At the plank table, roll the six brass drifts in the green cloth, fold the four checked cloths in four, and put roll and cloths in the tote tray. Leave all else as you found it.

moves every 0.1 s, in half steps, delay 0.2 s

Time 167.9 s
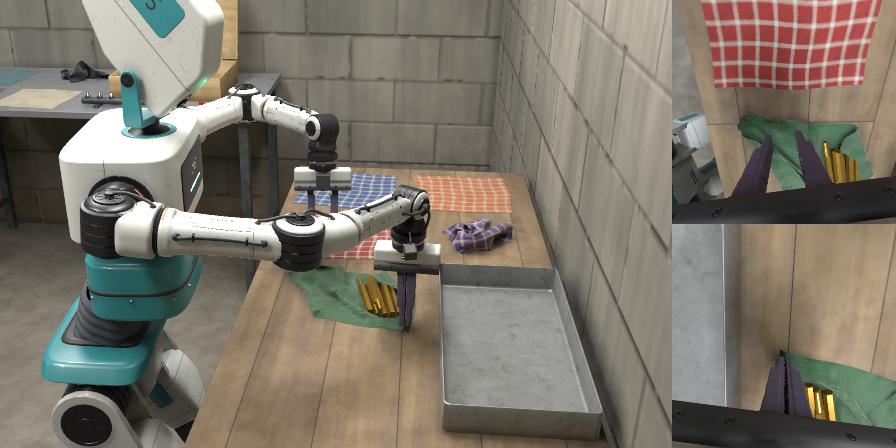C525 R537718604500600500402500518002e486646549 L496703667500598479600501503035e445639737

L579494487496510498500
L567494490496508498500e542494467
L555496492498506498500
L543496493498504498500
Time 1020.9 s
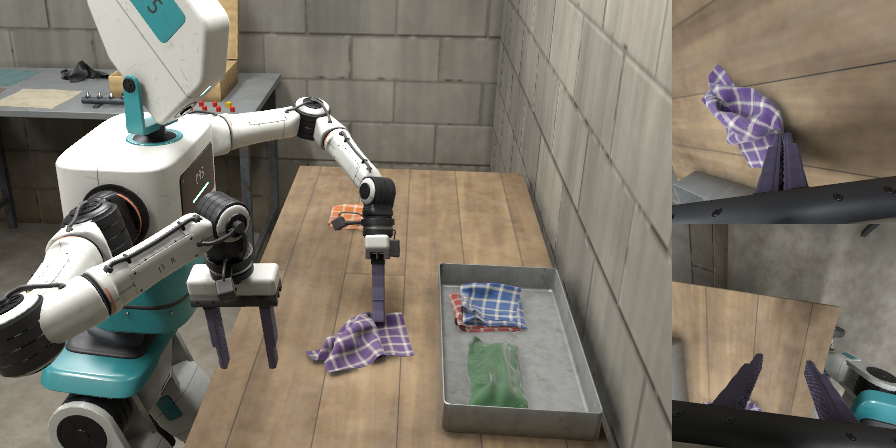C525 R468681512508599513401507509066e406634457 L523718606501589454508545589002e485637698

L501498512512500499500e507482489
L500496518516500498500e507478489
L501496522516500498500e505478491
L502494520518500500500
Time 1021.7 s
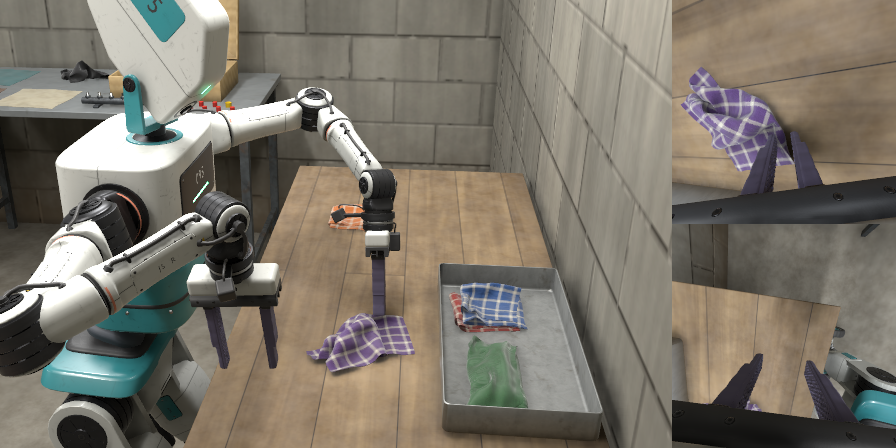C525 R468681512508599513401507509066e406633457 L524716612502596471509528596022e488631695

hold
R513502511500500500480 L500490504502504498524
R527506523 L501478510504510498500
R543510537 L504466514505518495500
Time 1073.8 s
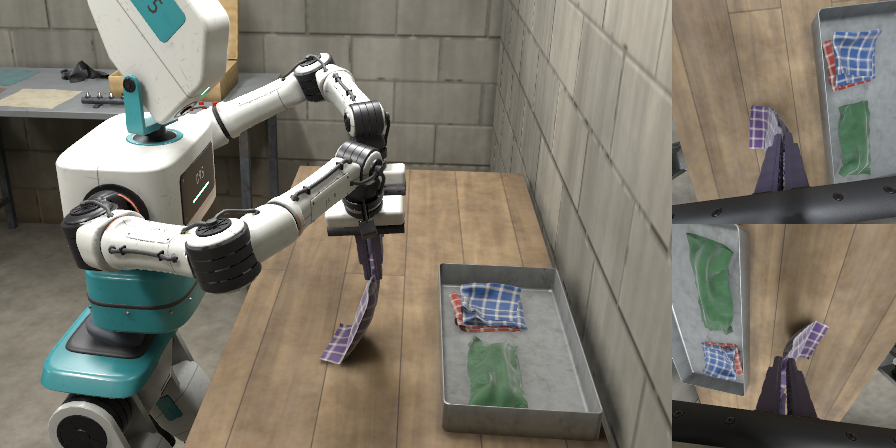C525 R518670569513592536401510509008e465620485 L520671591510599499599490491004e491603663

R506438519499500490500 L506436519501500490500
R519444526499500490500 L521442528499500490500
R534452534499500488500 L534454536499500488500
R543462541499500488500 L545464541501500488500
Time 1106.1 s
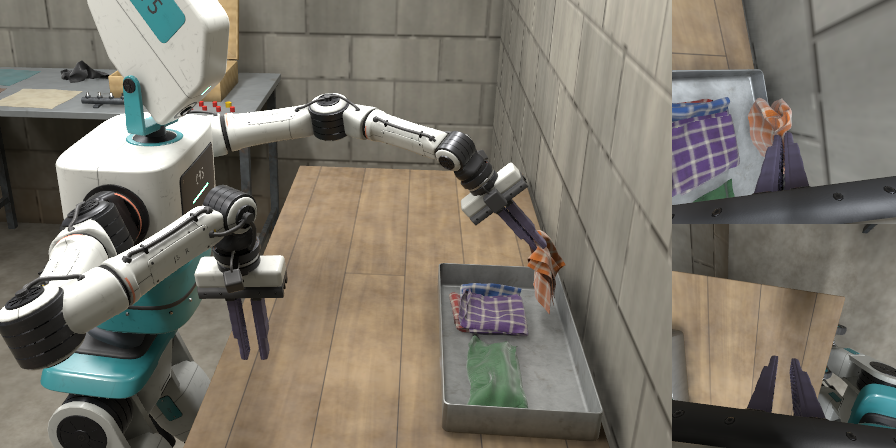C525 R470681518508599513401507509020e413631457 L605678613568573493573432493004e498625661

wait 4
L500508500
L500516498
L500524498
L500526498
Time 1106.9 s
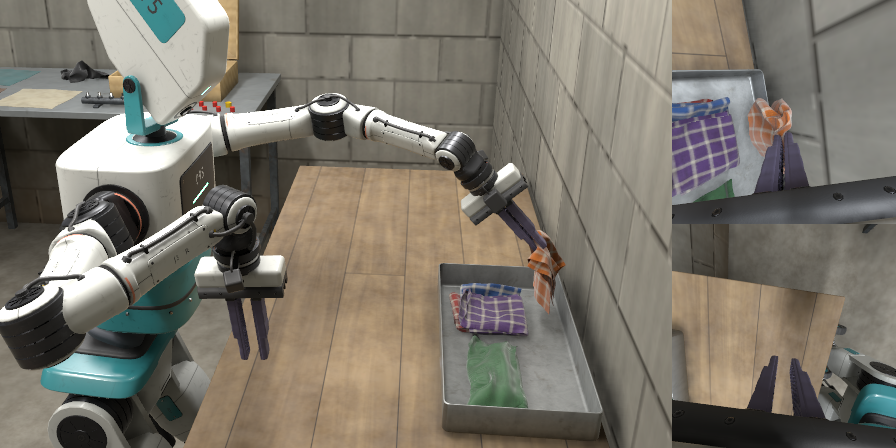C525 R470681518508599513401507509020e413631457 L605679613568573493573432493004e498625661

L500530498e502504496
L498532498e502506498
L492530499
L486528502
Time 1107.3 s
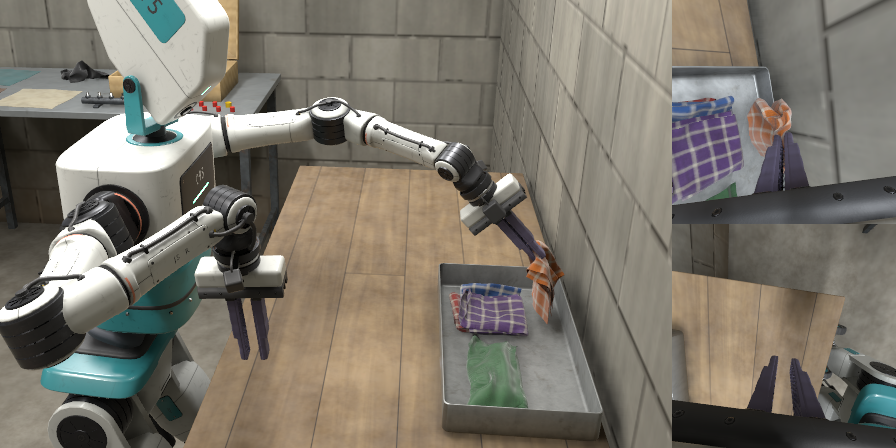C525 R470681518508599513401507509020e413631457 L605685613568573493573432493004e498627661

L478526503500500502500
L474522503500500504500
L470518501501500506500
L468516502501500508500
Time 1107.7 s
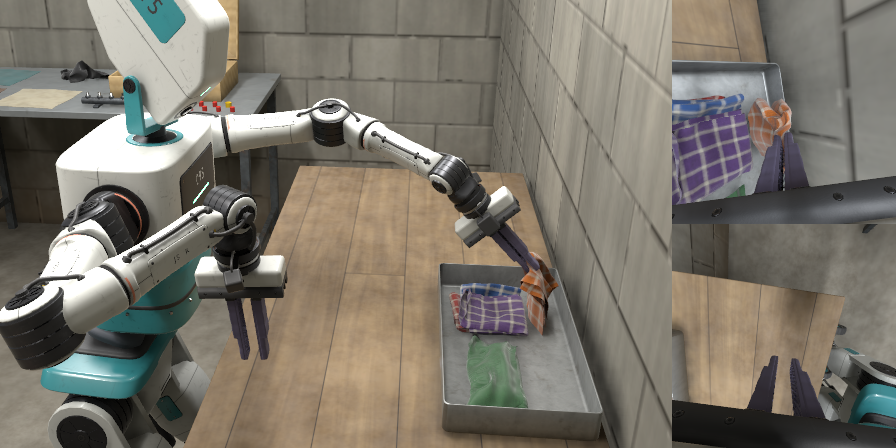C525 R470681518508599513401507509020e413631457 L602691613567574494573432493004e498629663

L470518501501500508500
L470518501501500508500
L472518503501500508500
L474516503501500508500
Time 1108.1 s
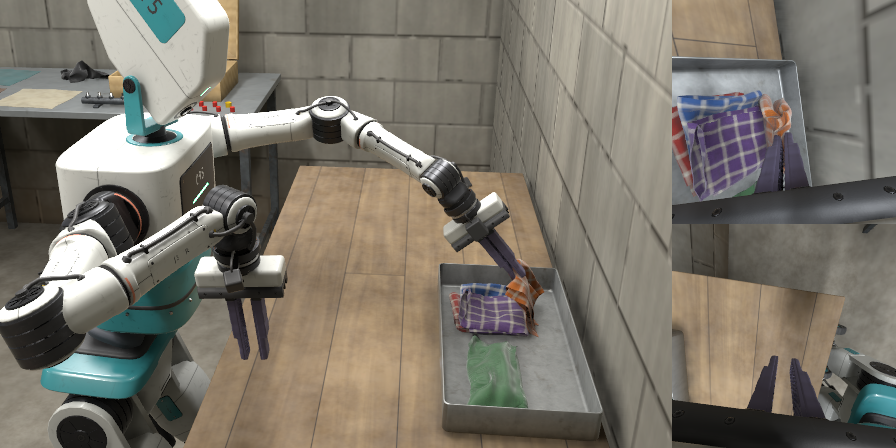C525 R470681518508599513401507509020e413631457 L595695613564577494577436493004e498628667

L478514503501500506500
L484510502500500504500
L490506501
hold
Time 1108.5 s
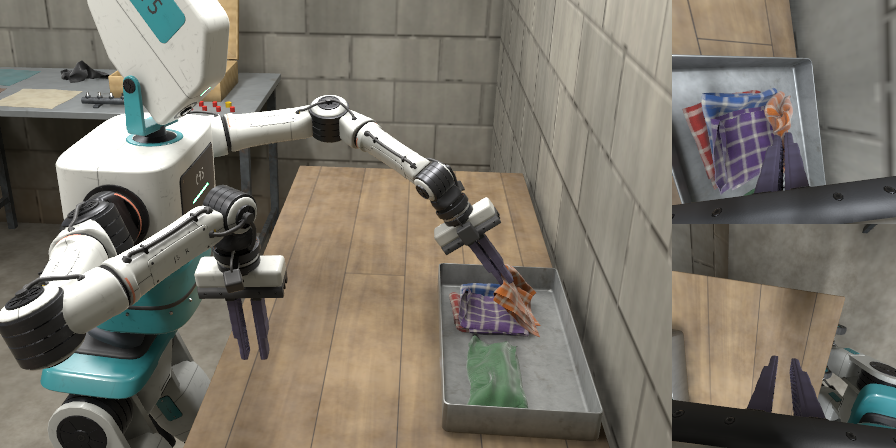C525 R470681518508599513401507509020e413631457 L589699614559580494580440492004e497628669

hold
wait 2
L496504500500500502500
L488510501500500504500
L482516502501500506500
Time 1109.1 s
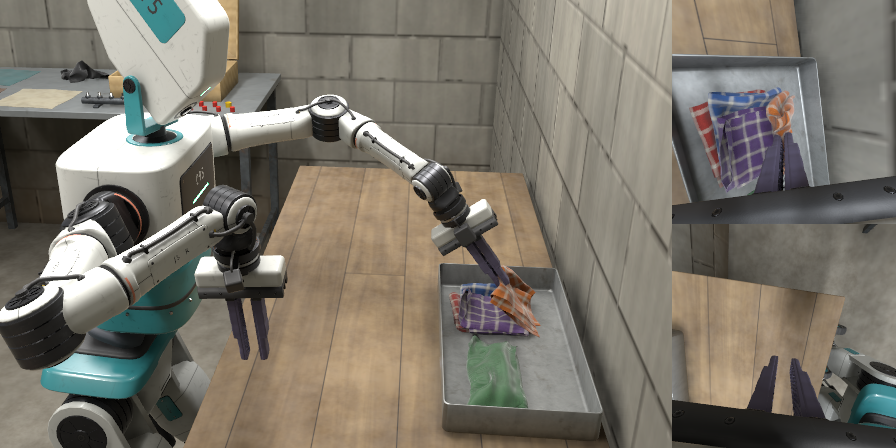C525 R470681518508599513401507509020e413631457 L588700614559581495580441492004e497628670

L480518500501500506500e498494502
L478518501499500508500e498496504
L476518501501500508500
L478518503501500508500
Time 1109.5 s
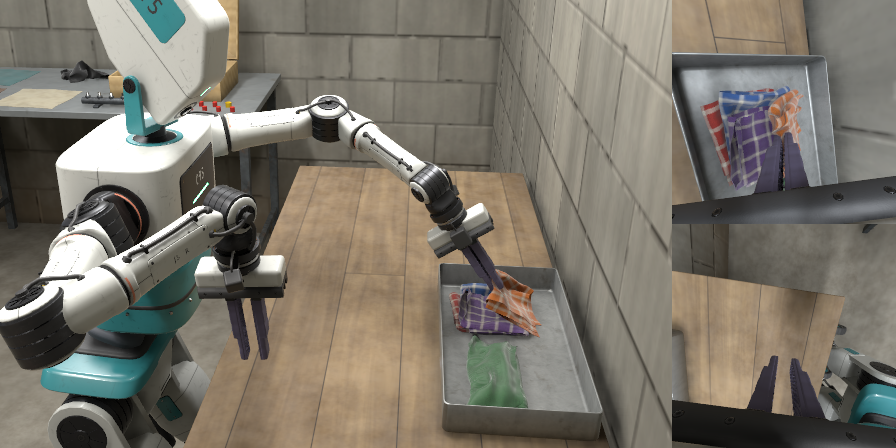C525 R470681518508599513401507509020e413631457 L585703614555583495583444492004e497628670

L480514502501500508500
L482510502501500508500
L486510502501500506500
hold
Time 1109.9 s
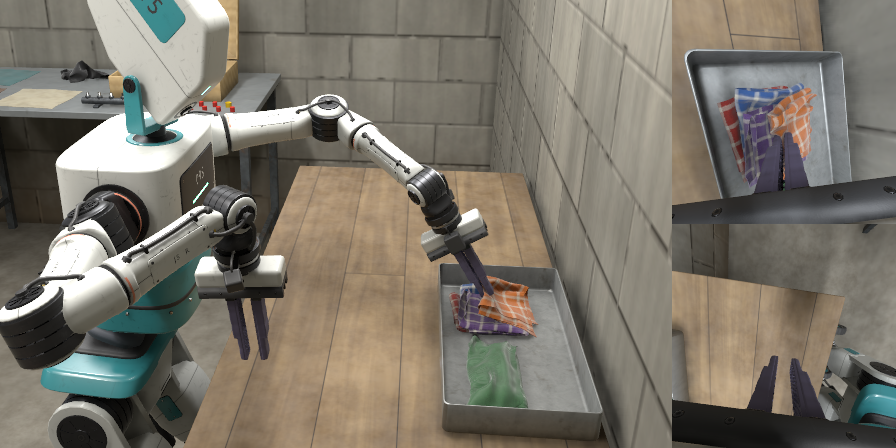C525 R470681518508599513401507509020e413631457 L580706614550586495586449492004e497629671

L498502500
hold
hold
hold
hold
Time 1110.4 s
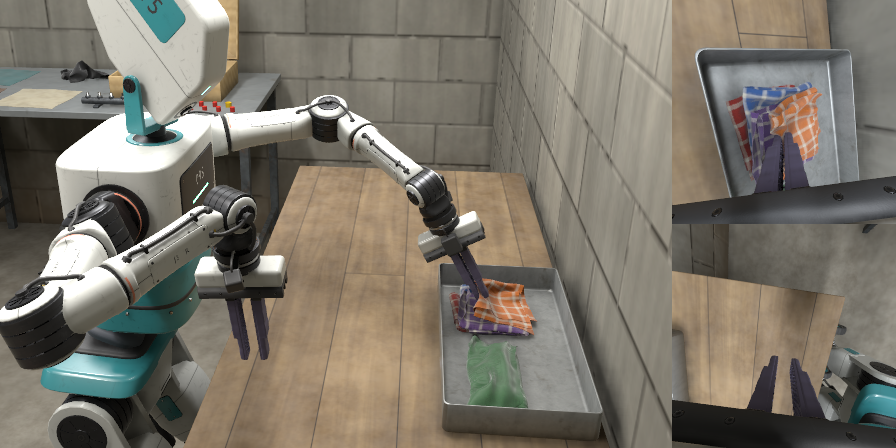C525 R470681518508599513401507509020e413631457 L578708615548588496587452492004e497629672

L500500504500496500500
L499500506500494500500
L499500508500492500500
L499500510500490500500
L499500510500490500500
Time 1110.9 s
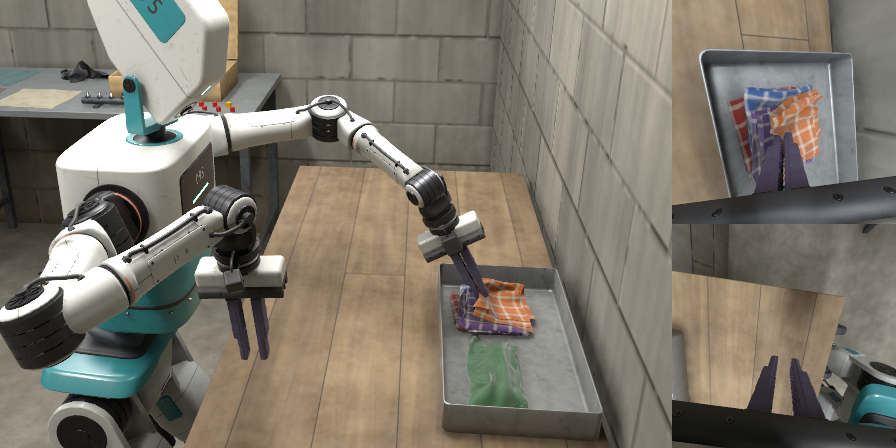C525 R470681518508599513401507509020e413631457 L578708615548588497587452494004e497629672

L499502508500492500500
L499502506500492500500
L499500506500494500500
L498500504500496500500
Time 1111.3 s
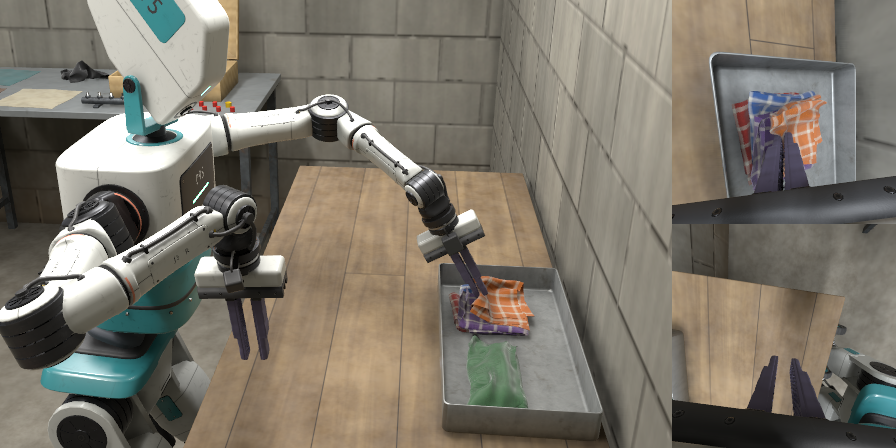C525 R470681518508599513401507509020e413631457 L578708618549587500587451500004e497629672

hold
hold
hold
L498500496500502502500
L495500495500506502500
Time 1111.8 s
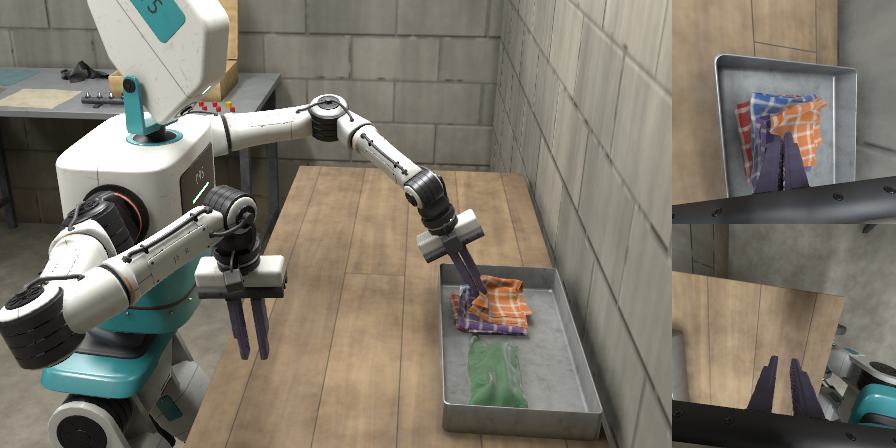C525 R470681518508599513401507509020e413631457 L577708618549587501587451503004e497629672

L493500493500508502500
L491500491500510502500
L491500491500512502500
L491500491500512502500
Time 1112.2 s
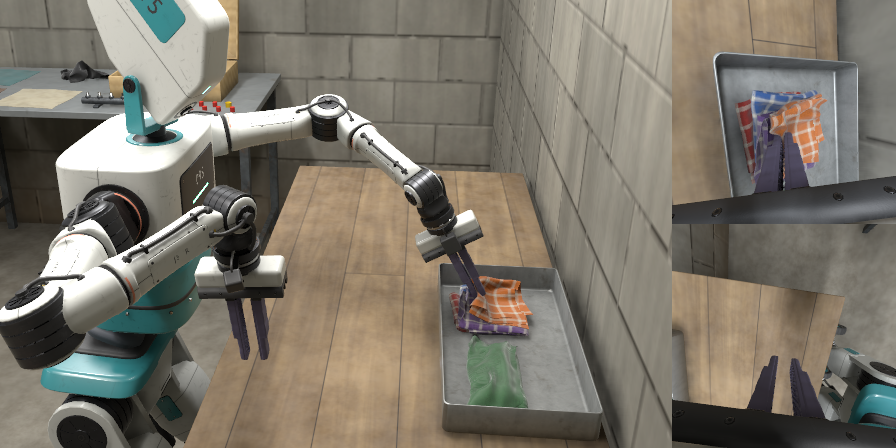C525 R470681518508599513401507509020e413631457 L576708617547588499588453498004e497629672

L491502491498510502500
L491502491498510502500
L493500493500508502500
L495500495500506502500
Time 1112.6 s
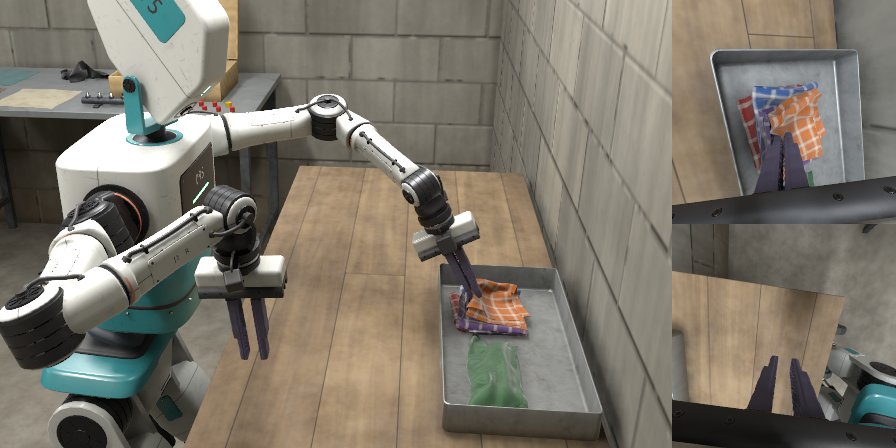C525 R470681518508599513401507509020e413631457 L574708615546589495588454491004e496629674

L498500496
hold
hold
hold
L498498500500500502526
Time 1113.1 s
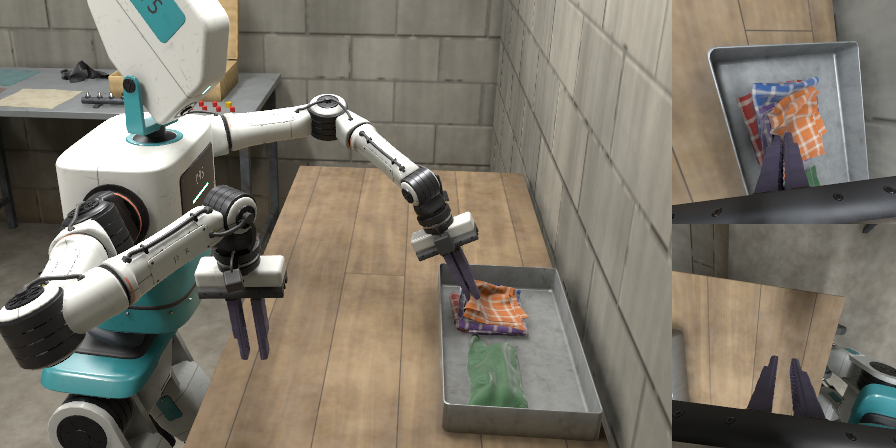C525 R470681518508599513401507509020e413631457 L573708614545589493588455488004e496629674

L496498498501500506500
L496498498501502506500
L496500500501502506500
L496500502501500506500
L496498500501500506500
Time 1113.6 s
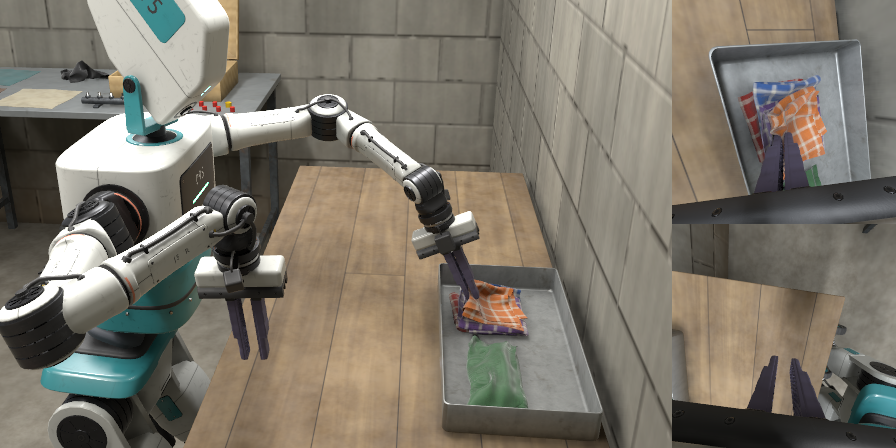C525 R470681518508599513401507509020e413631457 L573708614542590493589457487004e496629673

hold
hold
hold
hold
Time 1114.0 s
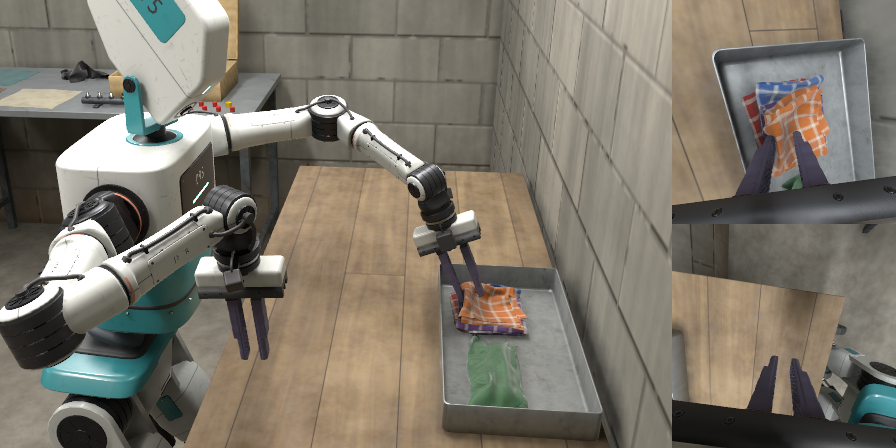C525 R470681518508599513401507509020e413631457 L572708614539592494591461486030e497629673

L494498501503498508500
L486498502504500516500
L482494500502500518500e504494481
L482492502502500518500e504490479
L486486502501500512500e501492490
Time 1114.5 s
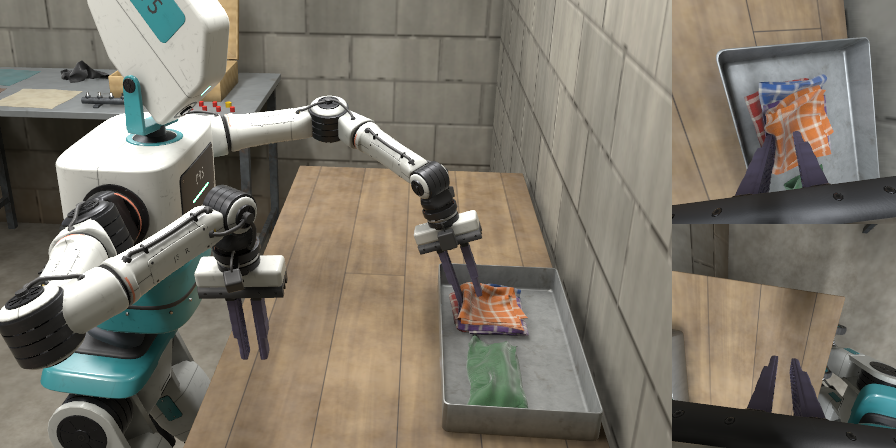C525 R470681518508599513401507509020e413631457 L571707614533594495593466486030e497629671

L490482501501500506500
L494478501
L496478500
L498476500
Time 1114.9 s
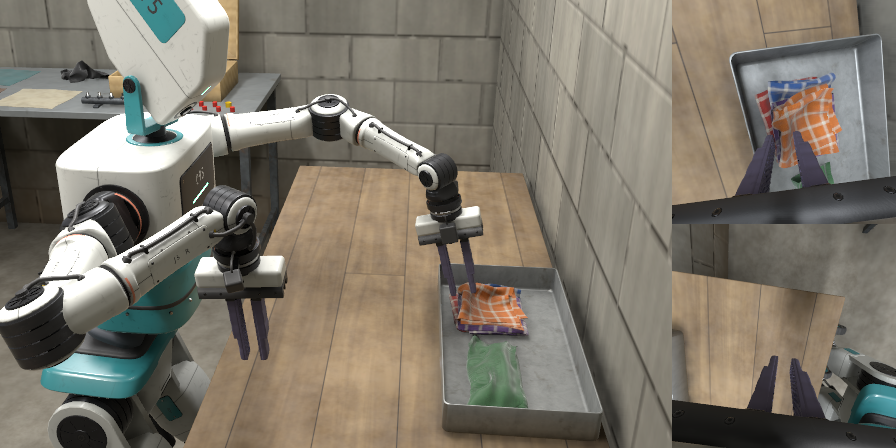C525 R470681518508599513401507509020e413631457 L567704614525597496596475486030e497627668

L502476500500500498500
L502478500500500496500
L502478500
L502480500500500498500
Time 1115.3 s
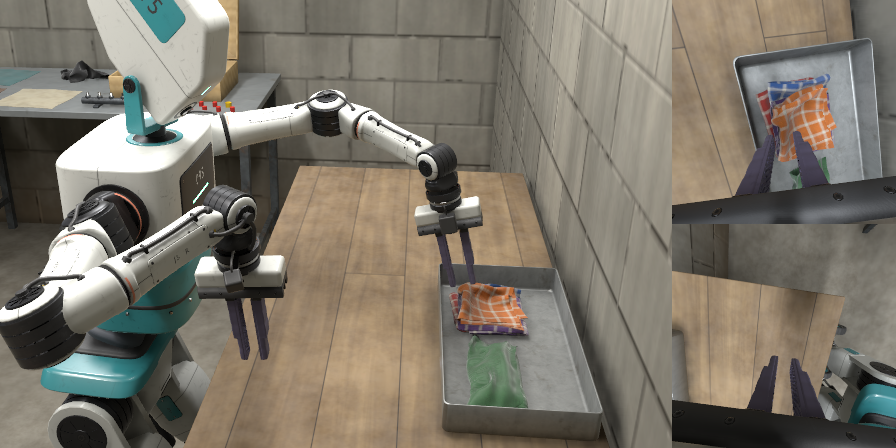C525 R470681518508599513401507509020e413631457 L567699614525597496596475486030e497625669

L500484500500500498500
L500492500
hold
hold
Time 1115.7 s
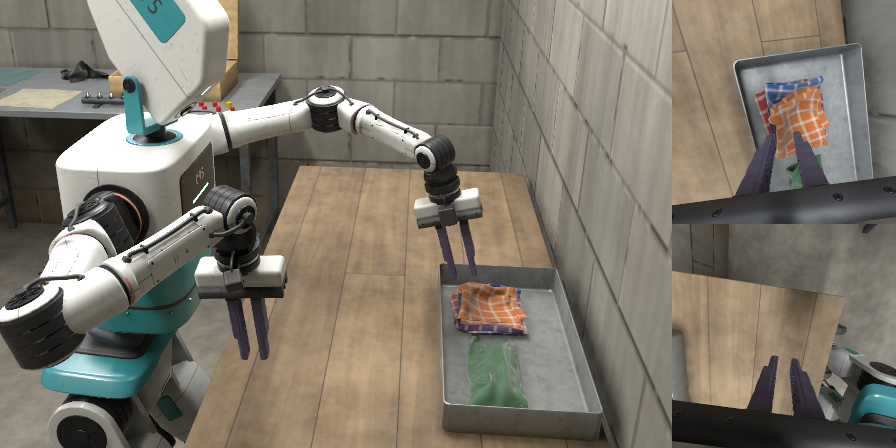C525 R470681518508599513401507509020e413631457 L567695615527596496595473486030e496623670

hold
L512504497500500496470
L526508495499498490500
L536512494498498486500
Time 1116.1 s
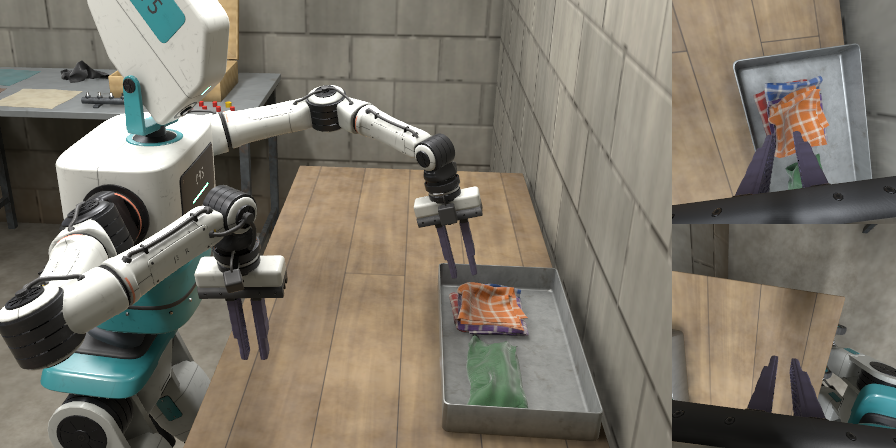C525 R470681518508599513401507509020e413631457 L568695614527596496595472486030e496623670

L543512491498498484500e504506485
L547512490498498484500e502504484
L547510490498498482500
L545514493498496482500
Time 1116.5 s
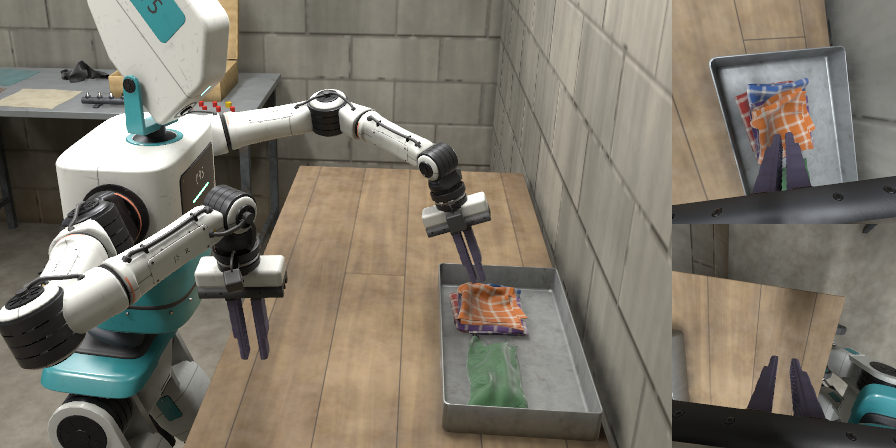C525 R470681518508599513401507509020e413631457 L576697613537593495592463488000e497625668

L543516491498496484500
L541518489498498486500
L539520491499498488500
L539522491499498488500
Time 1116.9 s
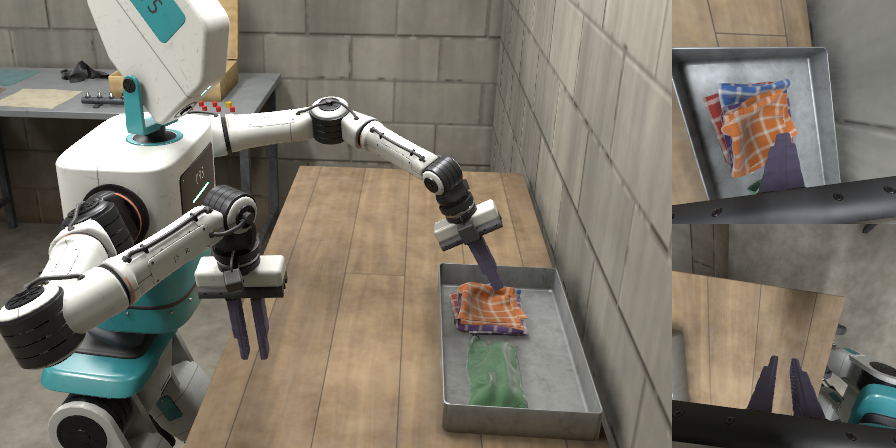C525 R470681518508599513401507509020e413631457 L586700610548587495587452491000e498628664

L539524491499500488500
L535524490499500488500
L529524493499498490500
L520524496
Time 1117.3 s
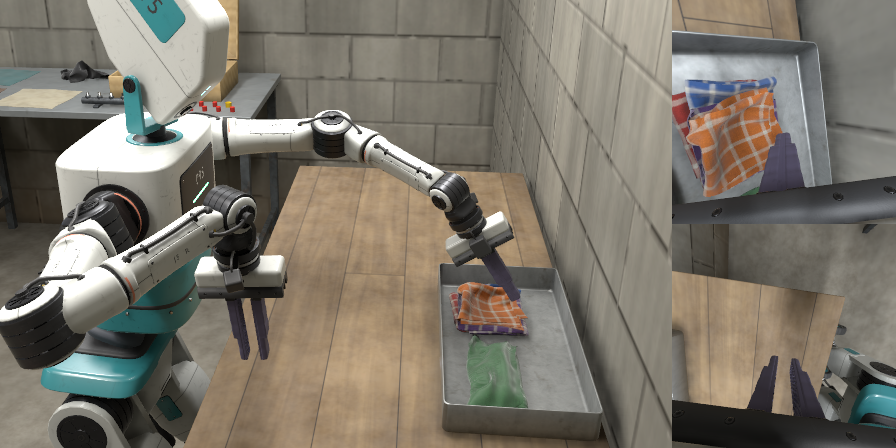C525 R470681518508599513401507509020e413631457 L594706609555583494583444492000e499634658

L512524499
L508520499
L506514499
L502508500
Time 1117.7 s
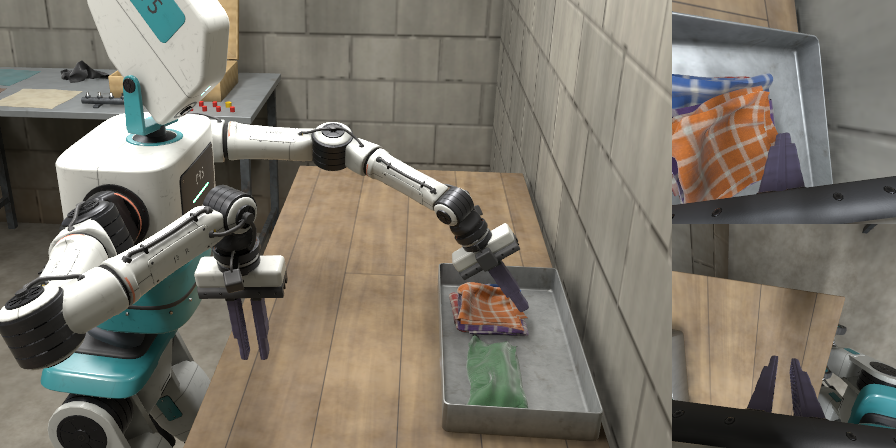C525 R470681518508599513401507509020e413631457 L598711608558581495581442493000e499639653

hold
hold
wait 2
L500504500
L500510500
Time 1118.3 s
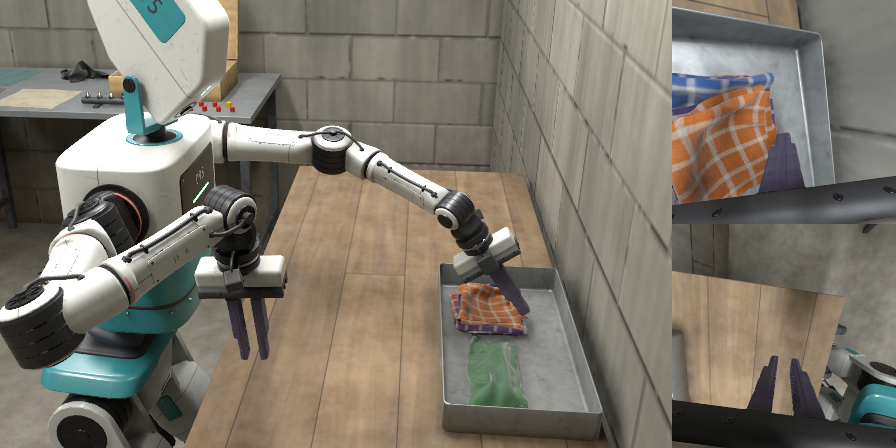C525 R470681518508599513401507509020e413631457 L599712608558581495581442493000e499641652

L500512498
L500508498
L500504496
L499502492
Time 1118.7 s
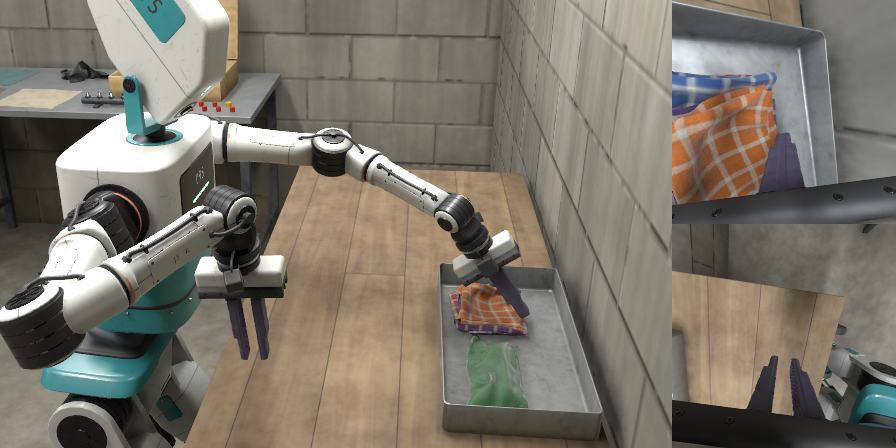C525 R470681518508599513401507509020e413631457 L599714608558581495581442493000e499642652

L499502490
L499502490
L499502490
L499502490
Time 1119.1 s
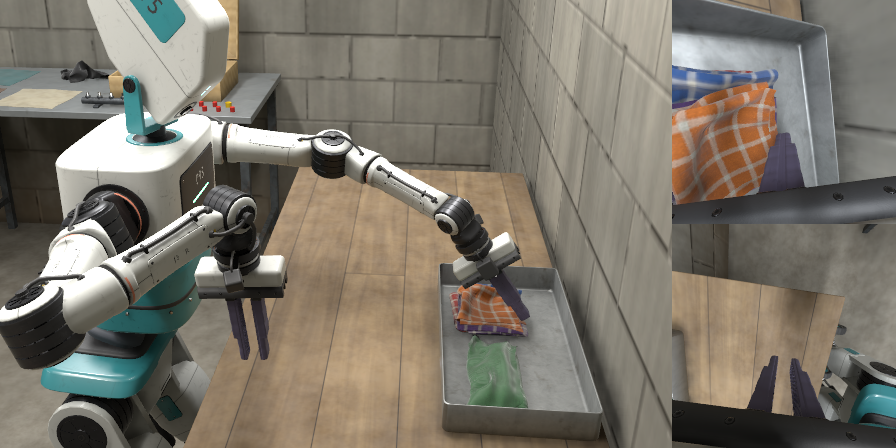C525 R470681518508599513401507509020e413631457 L599715606558581495581442493000e499642650

L499500494
hold
hold
L500498500
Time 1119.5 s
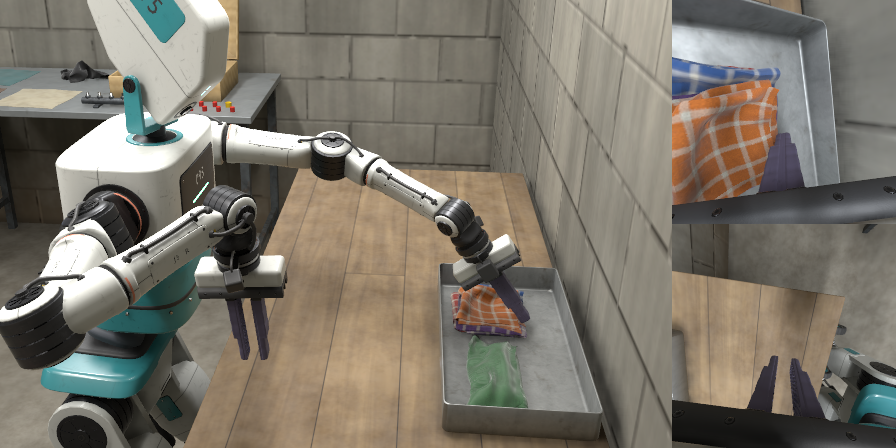C525 R470681518508599513401507509020e413631457 L599715604558581495581442493000e499643649

L500496498
L500496496
L499498492
L499500492
L497502490
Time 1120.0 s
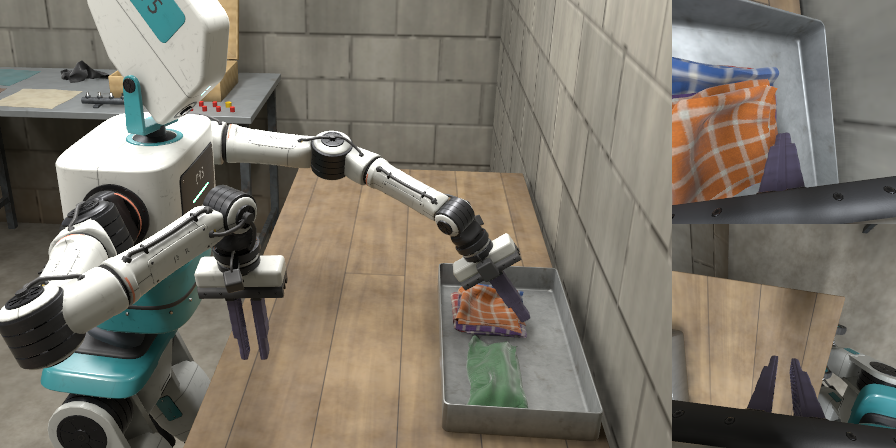C525 R470681518508599513401507509020e413631457 L599714604558581495581442493000e499642649

L499500492
L499500492
hold
hold
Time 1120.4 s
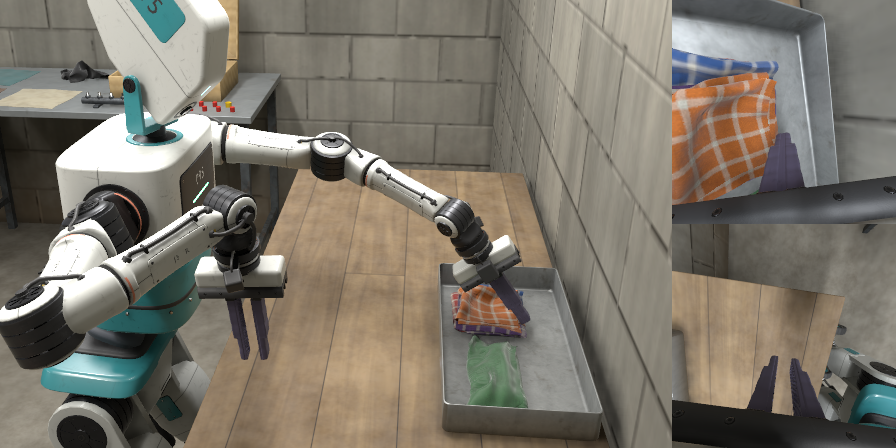C525 R470681518508599513401507509020e413631457 L598714602558581495581442493000e498643647

hold
L500494500
L498490500
L498486498
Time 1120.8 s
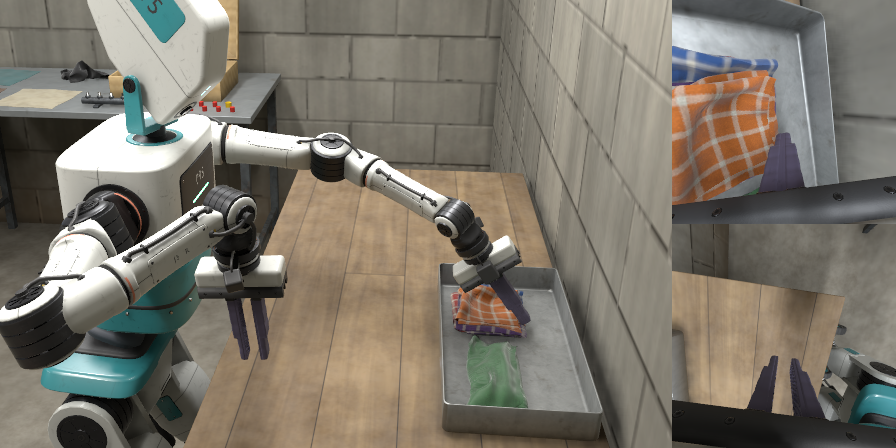C525 R470681518508599513401507509020e413631457 L598714601558581495581442493000e498643646

L498484500e501484506
L498482500e501480506
L500482500
L500490498
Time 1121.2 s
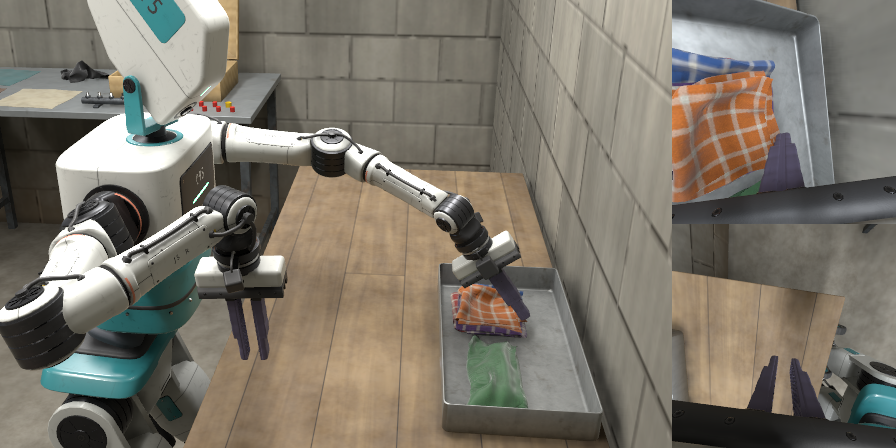C525 R470681518508599513401507509020e413631457 L598711601558581495581442493000e499640647

L500496498
hold
hold
L500498500492488499536
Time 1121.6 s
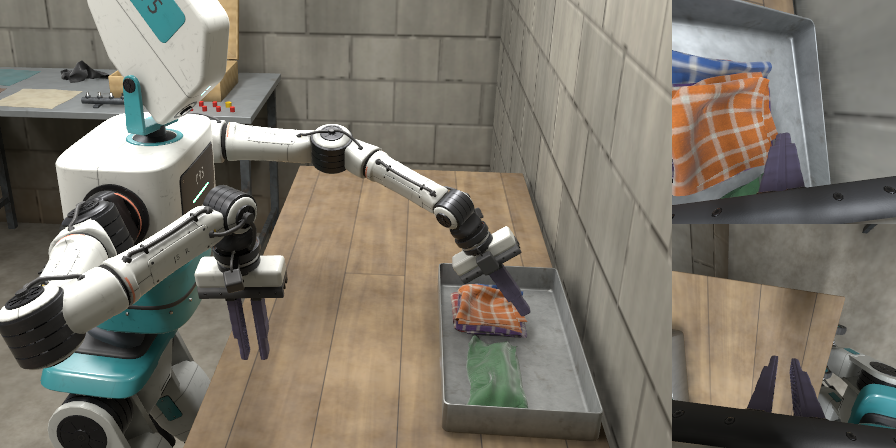C525 R470681518508599513401507509020e413631457 L598709601558581495581442493000e499638648

L498498498484476500500
L498498496480472502500
L500496496480470502500
L498498496480470502500
